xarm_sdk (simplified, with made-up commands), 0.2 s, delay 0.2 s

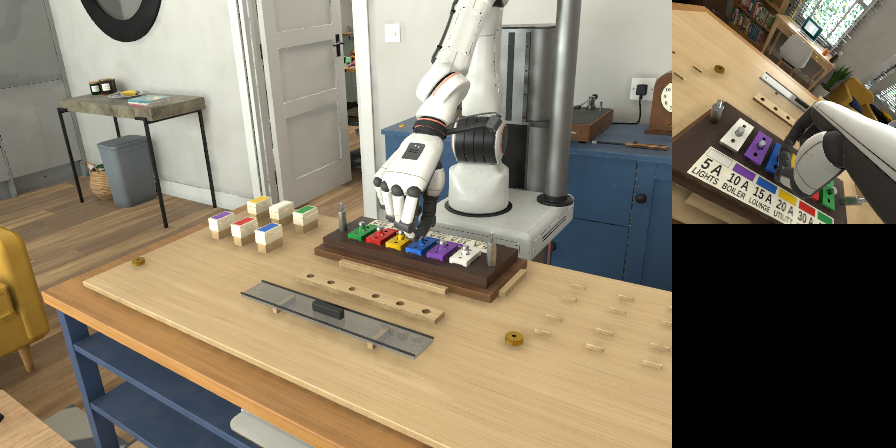R 501 90 911, 0 0 -100, 100 1 0, 0, tips 24 59 153, 27 73 154, 9 64 89, -15 61 80, -31 59 72. Base. Camera 1372 618 1358, -71 -60 -37, -62 78 -7
arm.set_servo_cartesian([500.8, 90.3, 910.8, 179.8, 0.1, 90.4])
arm.set_gripper_position(0)
arm.move_thumb(23.8, 58.9, 152.8)
arm.move_index(27.2, 73.1, 154.1)
arm.move_middle(9.4, 63.7, 88.9)
arm.move_ring(-14.7, 60.5, 79.6)
arm.move_little(-31.1, 59.3, 72.1)
base.move(0.0, 0.0, 0.0)

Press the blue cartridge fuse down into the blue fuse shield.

arm.set_servo_cartesian([500.5, 82.9, 928.7, 180.0, 0.1, 90.5])
arm.set_gripper_position(26)
arm.move_thumb(24.6, 44.3, 154.4)
arm.move_index(24.9, 89.4, 155.7)
arm.move_middle(8.4, 63.6, 99.5)
arm.move_ring(-14.6, 57.2, 92.2)
arm.move_little(-30.0, 57.0, 80.6)
